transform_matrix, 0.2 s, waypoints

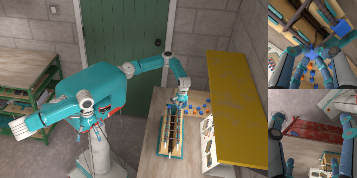R 322 -266 369, 0 1 -100, 0 100 1, 126, tips 0 -73 123, 72 0 123, 0 72 123, -72 0 123. L 428 403 158, 0 0 -100, -84 -54 0, 17, tips 0 14 123, 15 0 123, 0 -16 123, -15 0 123. Base. Camera 1027 -716 1287, -53 58 -62, 73 69 1
right matrix: -1.000 -0.001 -0.005 0.322 -0.001 1.000 0.010 -0.266 0.005 0.010 -1.000 0.369; gripper: 0.126; thumb: 0.000 -0.073 0.123; index: 0.072 0.000 0.123; middle: 0.000 0.072 0.123; ring: -0.072 0.000 0.123
left matrix: 0.543 -0.840 0.001 0.428 -0.840 -0.543 -0.001 0.403 0.001 0.000 -1.000 0.158; gripper: 0.017; thumb: 0.000 0.014 0.123; index: 0.015 0.000 0.123; middle: 0.000 -0.016 0.123; ring: -0.015 0.000 0.123
base: 0.000 0.000 0.000

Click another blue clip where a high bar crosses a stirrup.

right matrix: -1.000 0.000 -0.001 0.322 0.000 1.000 0.000 -0.266 0.001 0.000 -1.000 0.369
left matrix: 0.550 -0.835 -0.005 0.427 -0.835 -0.550 0.000 0.404 -0.002 0.004 -1.000 0.151; gripper: 0.003; thumb: 0.000 0.013 0.122; index: 0.012 0.000 0.122; middle: 0.000 -0.014 0.122; ring: -0.013 0.000 0.122
base: 0.000 0.000 -0.001
